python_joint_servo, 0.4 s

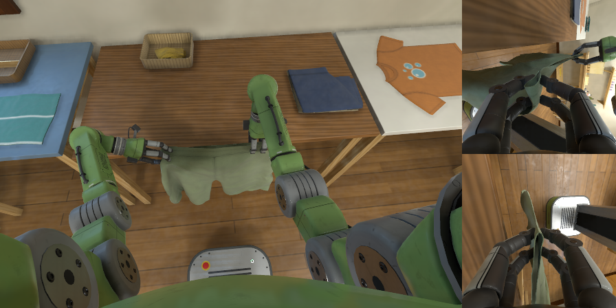R joints -7 4 45 51 61 -146 -113, 495 -135 91, -21 0 -98, -98 1 21, 0, tips 19 -8 148, 18 7 148, -18 6 148, -18 -8 147. L joints 26 8 35 38 103 -135 111, 495 189 88, 0 -84 -54, -14 -53 83, 0, tips 18 5 145, 18 -10 144, -18 -8 141, -18 7 140. Torso joints 786. Base. Head -5 62. Camera 99 -5 814, 47 -4 -88, -9 -100 0
right.servo_j([-0.131, 0.070, 0.789, 0.881, 1.057, -2.551, -1.970])
right.gripper.move(0.000)
right.move_thumb(0.019, -0.008, 0.148)
right.move_index(0.018, 0.007, 0.148)
right.move_middle(-0.018, 0.006, 0.148)
right.move_ring(-0.018, -0.008, 0.147)
left.servo_j([0.455, 0.133, 0.615, 0.672, 1.793, -2.365, 1.929])
left.gripper.move(0.000)
left.move_thumb(0.018, 0.005, 0.145)
left.move_index(0.018, -0.010, 0.144)
left.move_middle(-0.018, -0.008, 0.141)
left.move_ring(-0.018, 0.007, 0.140)
torso.move(0.786)
base.move(0.000, 0.000, 0.000)
head.move(-0.088, 1.082)

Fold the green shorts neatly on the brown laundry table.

right.servo_j([-0.122, 0.156, 0.715, 0.815, 1.041, -2.522, -2.001])
right.move_thumb(0.019, 0.023, 0.128)
right.move_index(0.018, -0.034, 0.117)
right.move_middle(-0.018, -0.035, 0.117)
right.move_ring(-0.018, 0.032, 0.119)
left.servo_j([0.443, 0.145, 0.599, 0.674, 1.733, -2.322, 1.944])
left.move_thumb(0.018, -0.009, 0.136)
left.move_index(0.018, 0.005, 0.138)
left.move_middle(-0.018, 0.005, 0.135)
left.move_ring(-0.018, -0.005, 0.134)
